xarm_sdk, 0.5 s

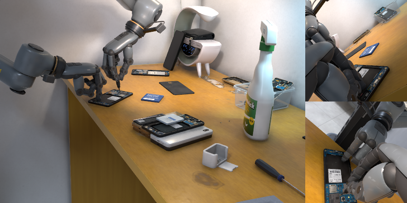R 541 -146 62, 0 0 -100, -97 26 0, 0, tips 21 41 122, 24 53 124, 6 57 124, -14 43 56. L 465 -154 16, 46 -13 -88, -85 23 -48, 0, tips 23 -44 81, 23 -39 120, 6 -44 75, -13 -40 67. Base. Camera -174 -1048 377, 65 68 -32, 73 -68 4
right.set_servo_cartesian([540.6, -146.4, 61.9, -179.8, 0.2, -105.0])
right.set_gripper_position(0)
right.move_thumb(20.5, 41.3, 121.7)
right.move_index(24.0, 53.0, 124.0)
right.move_middle(5.6, 56.7, 124.4)
right.move_ring(-13.6, 43.1, 56.3)
left.set_servo_cartesian([465.0, -153.8, 16.1, -151.2, -0.3, -105.1])
left.set_gripper_position(0)
left.move_thumb(23.5, -43.9, 80.7)
left.move_index(22.8, -39.0, 119.8)
left.move_middle(5.6, -43.7, 75.1)
left.move_ring(-13.1, -40.5, 66.6)
base.move(0.0, 0.0, 0.0)

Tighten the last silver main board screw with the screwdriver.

right.set_servo_cartesian([543.7, -144.3, 58.4, -179.7, 0.5, -141.7])
right.move_thumb(18.4, 61.5, 112.0)
right.move_index(24.0, 47.1, 121.8)
right.move_middle(5.6, 38.6, 113.4)
right.move_ring(-13.5, 43.2, 56.3)
left.set_servo_cartesian([465.7, -152.4, 9.0, -151.6, 0.1, -105.1])
left.move_thumb(23.5, -43.9, 79.9)
left.move_index(22.8, -35.3, 117.7)
left.move_middle(5.6, -43.6, 75.6)
left.move_ring(-13.1, -40.5, 66.5)
base.move(0.0, -0.1, 0.0)
